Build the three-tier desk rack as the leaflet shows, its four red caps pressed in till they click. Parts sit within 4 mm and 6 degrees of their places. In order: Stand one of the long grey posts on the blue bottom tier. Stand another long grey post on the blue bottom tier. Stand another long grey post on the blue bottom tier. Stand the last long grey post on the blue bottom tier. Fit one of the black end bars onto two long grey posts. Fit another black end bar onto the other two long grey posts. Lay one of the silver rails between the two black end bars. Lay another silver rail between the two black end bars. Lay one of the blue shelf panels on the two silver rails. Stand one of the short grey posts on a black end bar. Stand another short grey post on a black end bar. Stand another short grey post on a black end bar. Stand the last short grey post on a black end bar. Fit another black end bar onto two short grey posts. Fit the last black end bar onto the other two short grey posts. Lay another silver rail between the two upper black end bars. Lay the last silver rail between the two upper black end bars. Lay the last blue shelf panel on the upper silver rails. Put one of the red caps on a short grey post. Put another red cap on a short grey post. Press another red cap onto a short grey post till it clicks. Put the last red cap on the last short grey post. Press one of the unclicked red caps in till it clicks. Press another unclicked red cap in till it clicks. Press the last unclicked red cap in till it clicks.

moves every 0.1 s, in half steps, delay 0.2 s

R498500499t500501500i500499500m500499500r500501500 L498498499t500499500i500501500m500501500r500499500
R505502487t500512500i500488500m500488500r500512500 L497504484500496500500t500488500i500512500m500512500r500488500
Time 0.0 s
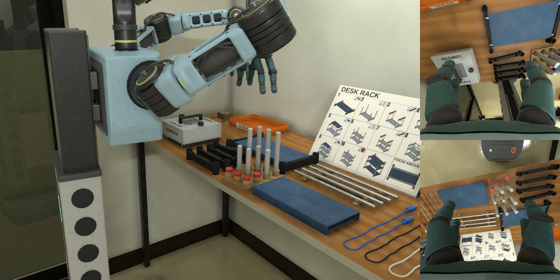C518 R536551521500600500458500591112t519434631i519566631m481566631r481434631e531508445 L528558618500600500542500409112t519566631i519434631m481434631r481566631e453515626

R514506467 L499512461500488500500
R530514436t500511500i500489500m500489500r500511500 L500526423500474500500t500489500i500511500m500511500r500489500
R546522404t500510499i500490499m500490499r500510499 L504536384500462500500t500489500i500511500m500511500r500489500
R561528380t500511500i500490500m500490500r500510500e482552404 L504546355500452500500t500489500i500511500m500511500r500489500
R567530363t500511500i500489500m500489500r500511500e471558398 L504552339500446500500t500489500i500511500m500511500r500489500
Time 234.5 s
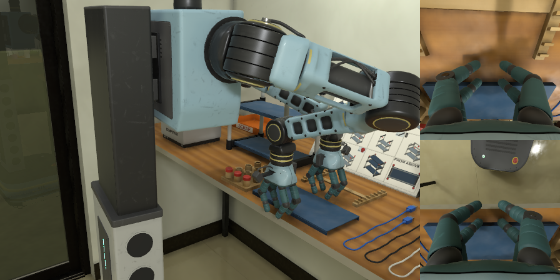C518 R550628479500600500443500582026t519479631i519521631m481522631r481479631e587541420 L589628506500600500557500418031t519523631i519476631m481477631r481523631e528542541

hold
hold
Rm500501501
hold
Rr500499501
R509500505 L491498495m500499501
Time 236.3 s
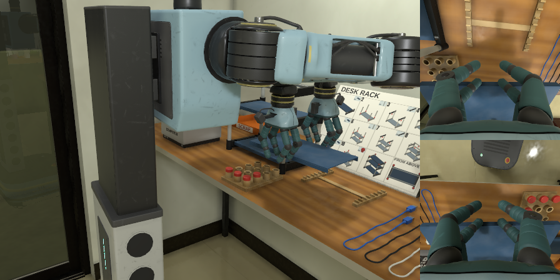C518 R550589490500600500439500579026t519479631i519521631m481522631r481479631e589523426 L586589518502600500562499421031t519523631i519476631m481476631r481523631e521522560

hold
Lm500500499
hold
hold
Rm500500499 Lr500501499
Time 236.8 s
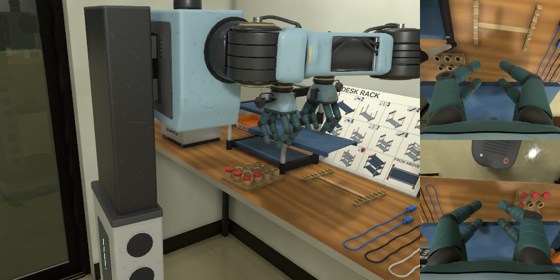C518 R549583493500600500438500578026t519479631i519521631m481522631r481478631e589520428 L585582521501600500563499422031t519523631i519476631m481476631r481523631e520519562

R507490505e500486500 L490492492e503490499
R507476505e500474500 L490480492e501476498
R507460505m500501500e500458500 L490462492m500500501e501460498
R505442504e501448498 L491446490e500450500
R505432504e501440498 L491434490m500499501r500500501e500442500
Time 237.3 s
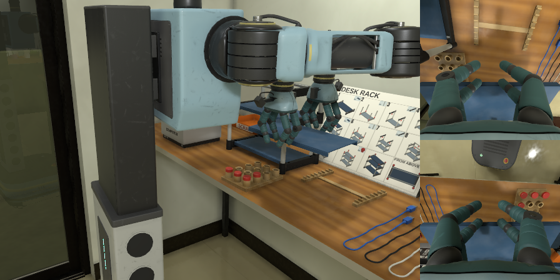C518 R549582493500600500438500578026t519479631i519521631m481521631r481478631e589518428 L585581521501600500563500422031t519523631i519476631m481477630r481524630e520518562

R505428504e501436498 L493430491e500438500
R507430505e501434498 L492432493e500438500
R507432505r500499499e501434498 L492434493e500438500
R508432503e501434498 L492434493e500438500
R508432503e501436498 L490434492e500436500
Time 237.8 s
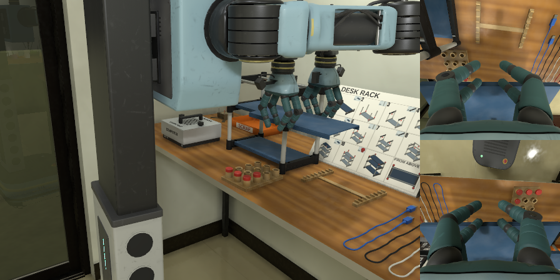C518 R549570493500600500438500578026t519479631i519521631m481521631r481478631e589507428 L585569521501600500563500422031t519523631i519476631m481477631r481523631e520507562

R506434502m500501501e501436498 L490436492e500438500
R505434504r500500501e500436500 L490436492e501438498
R505442504e500444500 L490444492e500446500
R505446504e500446500 L490448492e500448500
R507454505e500448500 L490456492e501450498
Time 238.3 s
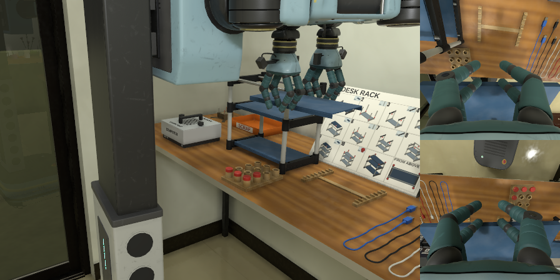C518 R549557493500600500438500578026t519479631i519521631m481521631r481478630e589494428 L585557521501600500563499422031t519523631i519476631m481477631r481523631e520494562

R507466505e500460500 L493468491e503462499
hold
Rr500499500
Rm500501500
L490498492
